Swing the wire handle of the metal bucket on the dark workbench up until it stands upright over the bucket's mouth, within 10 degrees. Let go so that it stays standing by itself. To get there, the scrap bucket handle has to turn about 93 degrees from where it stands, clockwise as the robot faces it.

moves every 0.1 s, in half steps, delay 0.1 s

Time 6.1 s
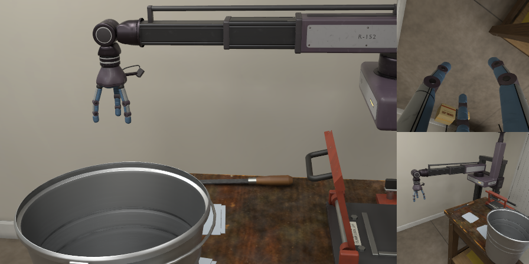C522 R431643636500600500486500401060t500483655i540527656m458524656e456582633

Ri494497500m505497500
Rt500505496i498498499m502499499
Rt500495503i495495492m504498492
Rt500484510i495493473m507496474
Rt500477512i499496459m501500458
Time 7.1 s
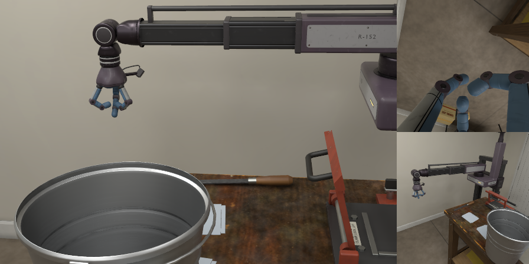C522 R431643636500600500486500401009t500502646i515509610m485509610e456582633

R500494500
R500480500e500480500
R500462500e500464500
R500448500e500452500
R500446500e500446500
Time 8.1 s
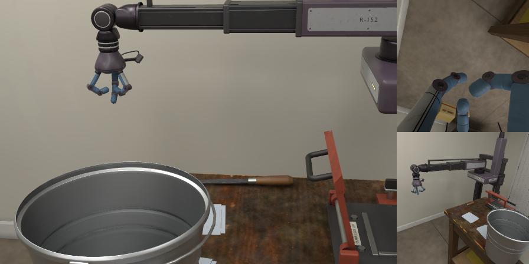C522 R431632636500600500486500401010t500500646i516510608m483510608e456571633

R508500481500498500500
R517500459500496502500
R530500425500496508500
R539498404501496515500
R548496388501500523500
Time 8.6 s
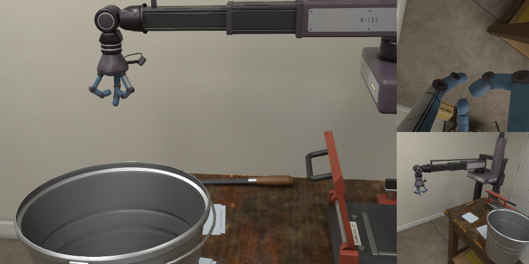C522 R434632628497600500488500401010t500500646i516510608m483510608e459571627

R552492382500504531500
R552488382496508536500
R548482388494510540500
R545478395492512539500
R543474401488514538500
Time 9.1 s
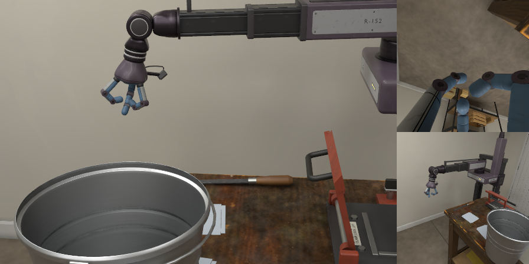C522 R444630602472596500484495401010t500500646i516510608m483510608e483571605

R540470406486514538500
R539466410482514537500
R539462414480514537500
R539460414476514534500
R536456416475514533500
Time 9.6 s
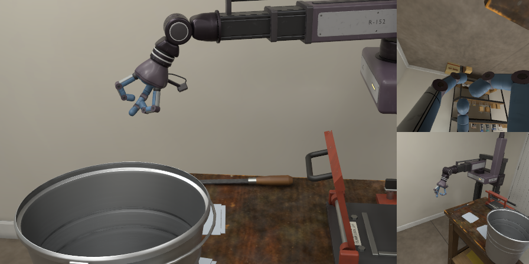C522 R453622582446584493477477405010t500500646i516510608m483510608e508571590

R537456414471514531500
R537454412469514528500
R539454410466512525500
R538456406465512521500
R541460402462510516500
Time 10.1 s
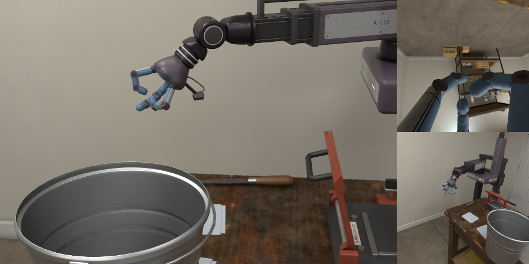C522 R461612561428567483475451416010t500500646i516510608m483510608e527571580

R543466395459510510500
R546474389458508503500
R547484383460508496500
R546492381461508490500
R546498379464506486500
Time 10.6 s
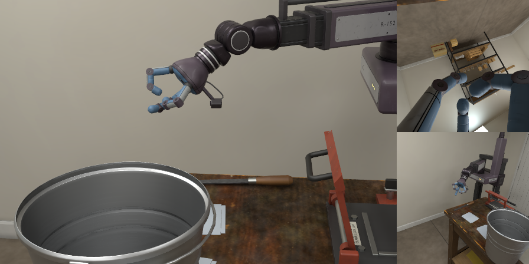C522 R471606537424557470471428437010t500500646i516510608m483510608e540571567

R546500379466504485500
R548500379468502485500
R548500379473500484500
R548500377475498484500
R548500377478496487500
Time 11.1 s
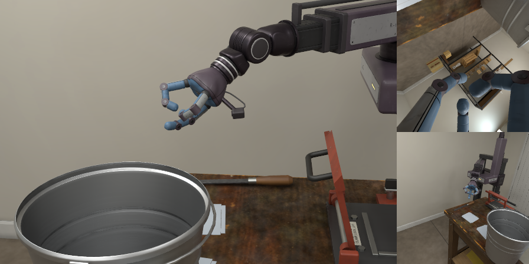C522 R482606510429557458460419457010t500500646i516510608m483510608e546571550

R548500377484494488500
R548500379488490491500
R546500379491486494500
R546498379495484497500
R545498383497484497500
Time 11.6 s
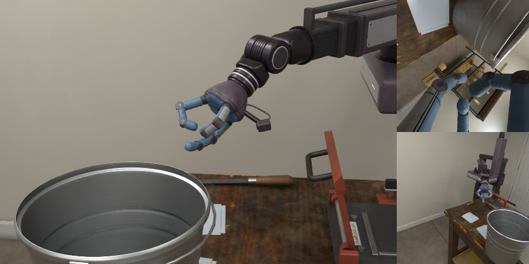C522 R493606482436557448457418463010t500500646i516510608m483510608e550571532

R544500391498484500500
R535500411500486500500
R526500434500488500500
R514500462
hold
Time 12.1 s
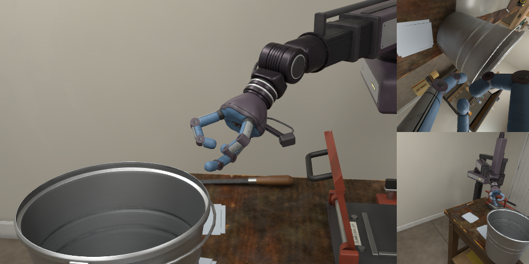C522 R501606461442557441460418459010t500500646i516510608m483510608e553571516

hold
hold
R492502490500500498500
R481506475503500497500
R470510459505498495500
R461512451505496495500
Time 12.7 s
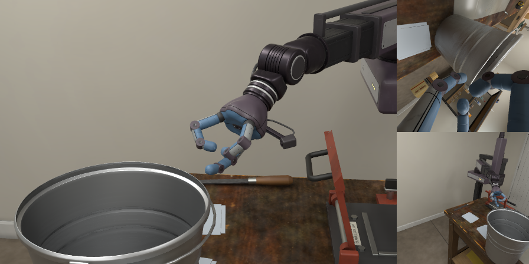C522 R500606459443557441460418459010t500500646i516510608m483510608e552571513

R463510451505494495500
R466508458505494497500
R475504466502494498500
R479502473
R484496480498498502500
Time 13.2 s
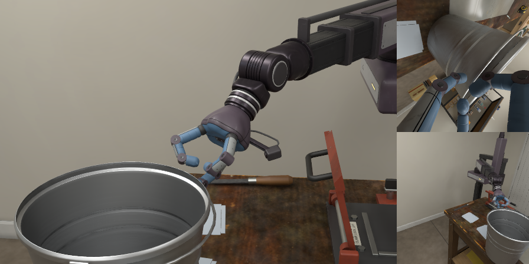C522 R493609449447561441459421454010t500500646i516510608m483510608e542571503

R489490485495498503500
R497484493492500507500
R506480501492500509500
R509476506490500510500
R509472506487500512500t500501500
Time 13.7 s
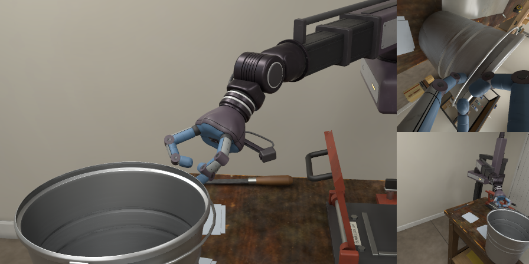C522 R491606446446557439462418457010t500499647i516510608m483510608e541571502

R503466505485500511500
R499464504485500513500t500502500
R495464505485500513500
R491464504485500513500
R487464501485500513500t500502499
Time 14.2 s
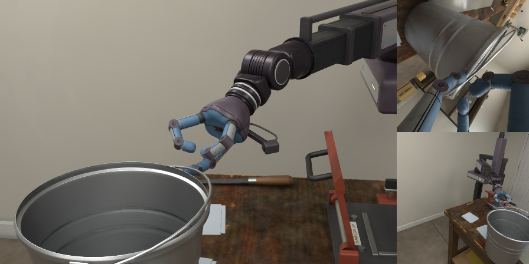C522 R492599446441546433470411466010t500499647i516510608m483510608e544571506

R482462500485500513500
R473462500485500513500t500502499
R465460503485500513500
R460462506485500513500
R458464507487500514500t500501499
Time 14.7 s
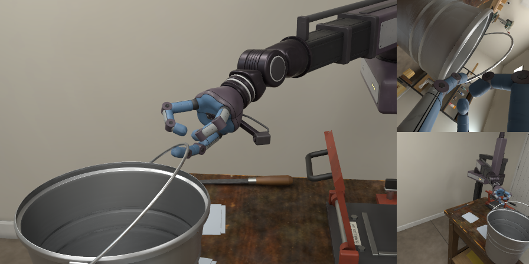C522 R487591447438532429479405476010t500501647i516510608m483510608e542571508

R458468507490500510500
R456474507490500508500
R460482508492500507500
R466488507495500505500
R474494505t500499500
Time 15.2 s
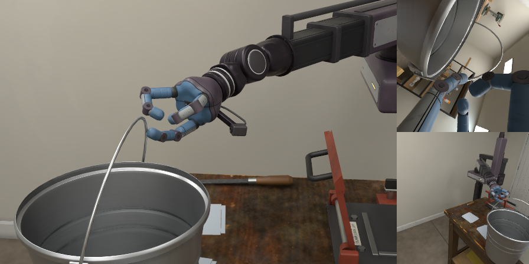C522 R477584448436521426486402484010t500501646i516510608m483510608e535571510

R481494504t500499501
hold
R496498501500500500500
hold
hold
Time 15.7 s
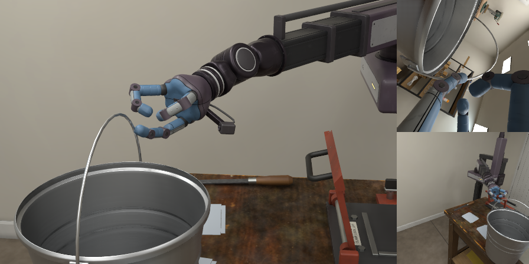C522 R473583449435520426487402485010t500500647i516510608m483510608e531570511

R512500513
R527500528
R543500550
R553500568
R554500581
R554500583
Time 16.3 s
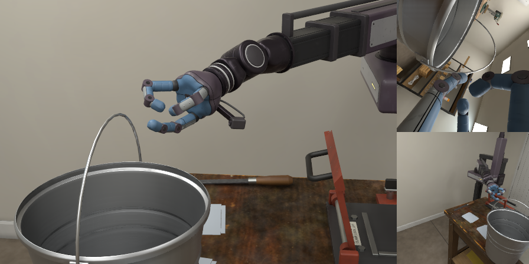C522 R479583456435520426487402485010t500500647i516510608m483510608e538570518

R544500573
R531500556
R518500532
hold
hold
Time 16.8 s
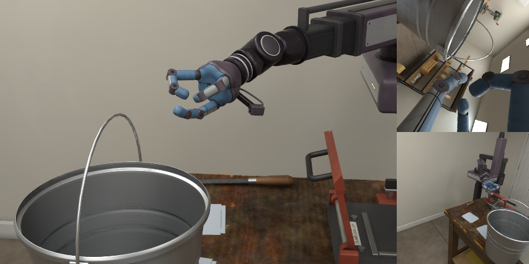C522 R488583471436520426487402485010t500500647i516510608m483510608e547570532

hold
Rt500499500m500500501
Rt500488504i503502511m497501511
Rt500462508i518510531m483510531
Rt500440505i541523538m460523538
Rt500435497i549528526m451528526
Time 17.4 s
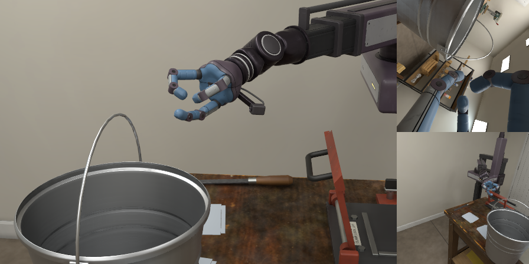C522 R489583471435520426487402485023t500487651i520512621m480512621e547570532

Ri536520510m464521510
Rt500474493i518510500m482510500
Ri508505499m492505499
hold
hold
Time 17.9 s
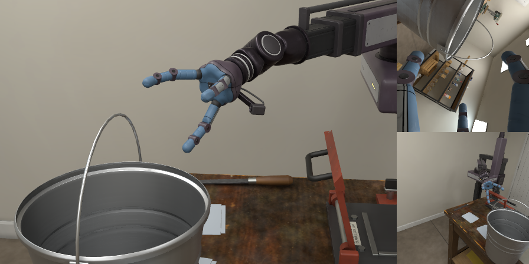C522 R489583471435520426487402485142t500420648i569540647m431540647e547570532

hold
hold
hold
hold
hold
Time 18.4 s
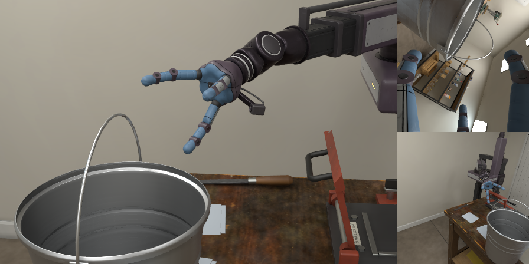C522 R489583471435520426487402485142t500418647i571541647m429541647e547570532

hold
hold
hold
hold
hold
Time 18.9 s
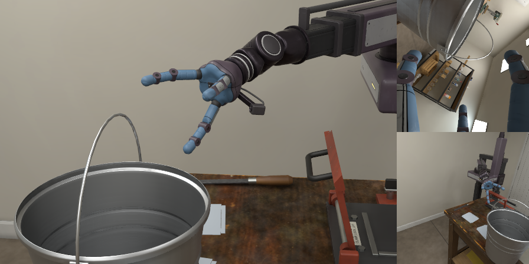C522 R489583471435520426487402485142t500418647i571541647m429541647e547570532

done
